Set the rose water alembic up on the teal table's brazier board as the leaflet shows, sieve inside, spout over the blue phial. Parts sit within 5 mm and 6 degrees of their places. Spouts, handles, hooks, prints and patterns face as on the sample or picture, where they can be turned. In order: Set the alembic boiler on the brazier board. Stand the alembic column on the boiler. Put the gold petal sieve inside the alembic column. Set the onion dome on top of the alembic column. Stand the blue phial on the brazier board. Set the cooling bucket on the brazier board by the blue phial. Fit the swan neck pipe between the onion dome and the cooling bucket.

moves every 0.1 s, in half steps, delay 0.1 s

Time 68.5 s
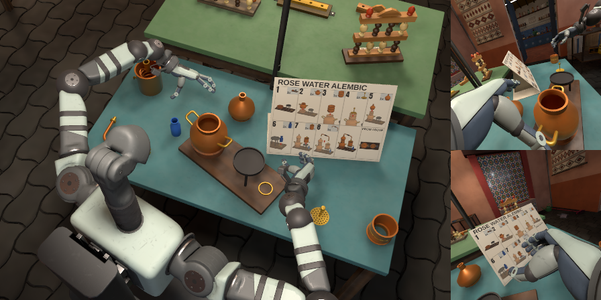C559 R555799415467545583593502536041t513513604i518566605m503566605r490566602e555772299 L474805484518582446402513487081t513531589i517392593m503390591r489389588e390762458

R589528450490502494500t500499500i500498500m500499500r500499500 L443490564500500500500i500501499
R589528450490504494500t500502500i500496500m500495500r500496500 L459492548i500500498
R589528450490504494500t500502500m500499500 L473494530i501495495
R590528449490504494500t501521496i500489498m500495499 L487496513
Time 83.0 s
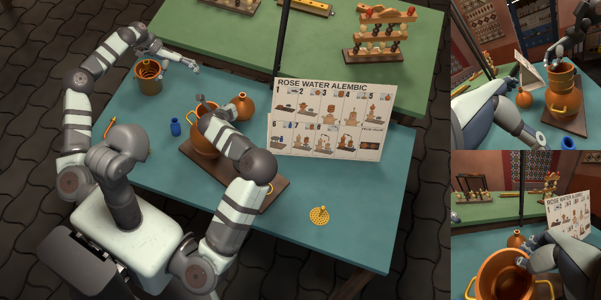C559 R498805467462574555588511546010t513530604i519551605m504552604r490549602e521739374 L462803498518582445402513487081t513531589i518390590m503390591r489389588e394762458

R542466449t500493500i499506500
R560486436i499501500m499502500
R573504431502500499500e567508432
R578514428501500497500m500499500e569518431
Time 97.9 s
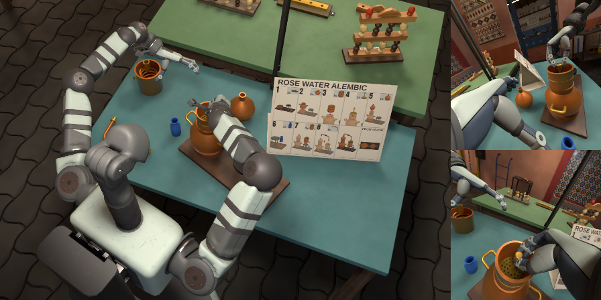C559 R490800464457587525553501585008t513527605i520549606m505548605r491536547e522735369 L462803498518582445402513487081t513531589i518390590m503390591r489389588e394762458

hold
Rt501510497m500501500
Rt501512496i498491497m500499500
Rt501509497i498493498
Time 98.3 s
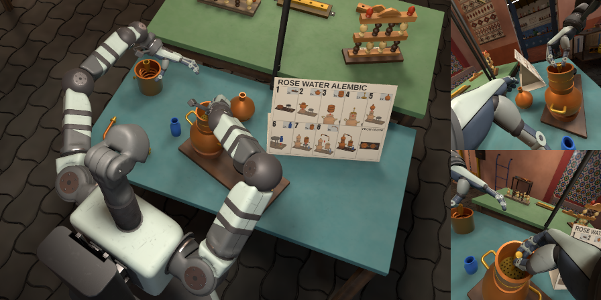C559 R490800464457587526553501585009t514527605i520549606m505548605r491536547e522735369 L462803498518582445402513487081t513531589i518390590m503390591r489389588e394762458

Rt501503499i499498499m500499500
R501500497t501499501i500500499m500500499
Ri500501500m500501500
Rt500499500
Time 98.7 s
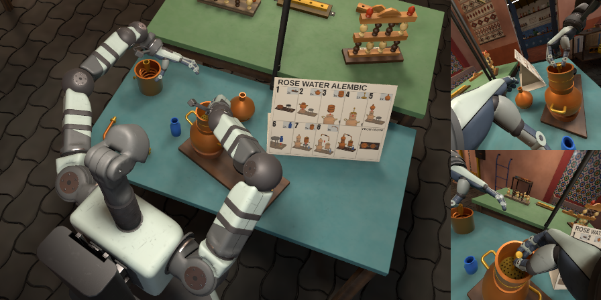C559 R490800464457587525553501585010t513527605i520550606m505548605r491536547e522735369 L462803498518582445402513487081t513531589i518390590m503390591r489389588e394762458

R500498496t500499499i500501500m500502500
Rt500497499i500503500m500504500
Rt500494499i500507499m500507500r500499502
Rt500492500i500509500m500510501r500498505 Lt500499502i500502503m501500501
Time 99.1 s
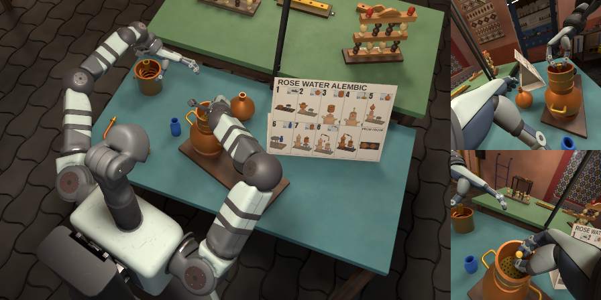C559 R490800464457587525553501585013t513525605i520552606m505550605r491536547e522735369 L462803498518582445402513487081t513531589i518390590m503390591r489389588e394762458

Rm500508500r500498506 Lt501494506i501506506m501505504r499513506
Rt499497500i500503500m500505500r500499505 Lt501488511i502513511m502509508r500553505
Rr500500504 Lt502483512i502517511m502517512r502573481
Lt500485508i501515508m501513509r503559463
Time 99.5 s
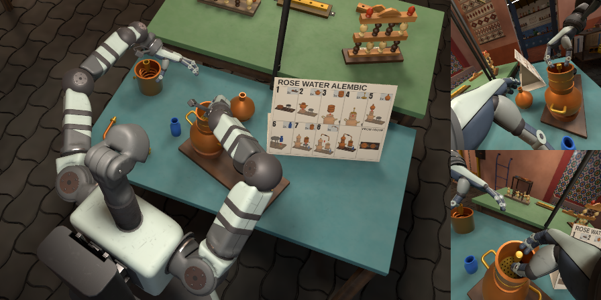C559 R490800464457587525553501585030t513518605i520560606m505560605r492534553e522735369 L462803498518582445402513487081t513526595i519395595m504394595r489408595e394762458

Lt499490504i500510505m500509505r503527466
Rr500500501 Lm500507503
Lr500501494
Lm500503501r500500496
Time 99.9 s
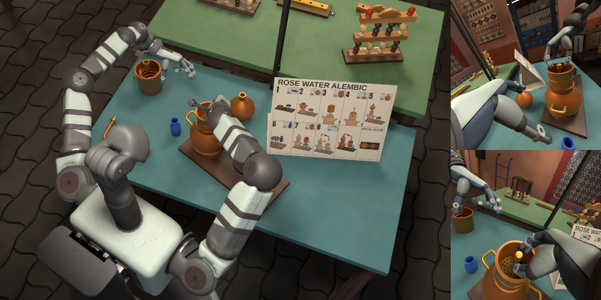C559 R490800464457587525553501585030t513518604i520560606m505560605r492534555e522735369 L462803498518582445402513487081t513511603i520410604m505407604r492466560e394762458

R504492495t500498500i500502500m500502500 L508500498500498500500t500492501i500506501m500504500
R508480493 L519504500498494501500t500489501i500510501m500507500
R515464491 L534510503497488502500t500486501i500512501m500510500
R525450487 L549516508497480502500t500488500i500511500m500511500
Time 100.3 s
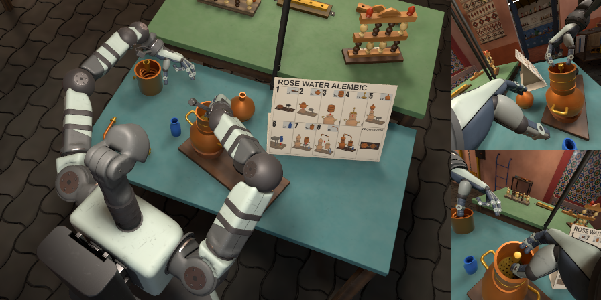C559 R491798463457587525553501585032t512517604i520561606m505562605r492534555e522734368 L464803499519581445402513485077t513504604i520416605m505413605r492466556e395763458

R540440485502500503500 L560520511495474503500t500494500i500510500m500511500
R559434490505502504500e531498465 L565520512492468502500t500494500i500504500m500511500
R576436494506502506500 L566520514492466502500t500495500i500504500m500505500
R584440497504502507500 L564522513492464502500t500496500i500503500m500505500
